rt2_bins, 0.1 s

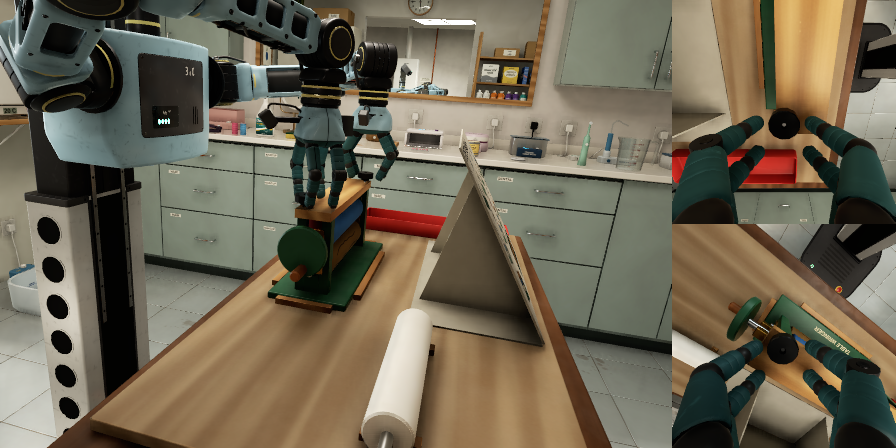R 450 -119 184, 0 0 -100, -60 80 0, 43, tips 18 -29 131, 19 30 131, -19 29 131, -19 -29 131. L 475 148 184, 1 0 -100, -100 0 -1, 42, tips 19 29 132, 19 -29 131, -19 -29 131, -19 29 131. Base. Camera 666 -779 340, -25 93 -28, 96 28 6

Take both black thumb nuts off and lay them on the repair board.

0 128 128 128 128 128 128 162 128 131 128 128 125 128 128 125 128 128 131 128 128 128 128 128 128 128 164 128 125 128 128 131 128 128 131 128 128 126 128 128 128 128
